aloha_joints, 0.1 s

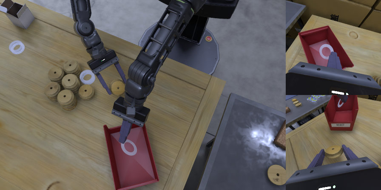R joints 27 51 26 94 12 22 -88, 638 -81 73, 35 62 -70, 87 -50 0, 68. L joints -27 72 -33 49 -1 29 20, 827 55 143, 64 1 -77, 2 -100 0, 0. Torso joints 540. Camera 936 201 959, -32 -18 -93, -44 90 -2
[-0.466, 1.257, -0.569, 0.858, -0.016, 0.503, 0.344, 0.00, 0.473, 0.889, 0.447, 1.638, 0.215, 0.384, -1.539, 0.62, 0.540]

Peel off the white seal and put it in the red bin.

[-0.450, 1.307, -0.570, 0.859, -0.015, 0.452, 0.359, 0.00, 0.473, 0.889, 0.447, 1.638, 0.214, 0.384, -1.539, 0.53, 0.540]
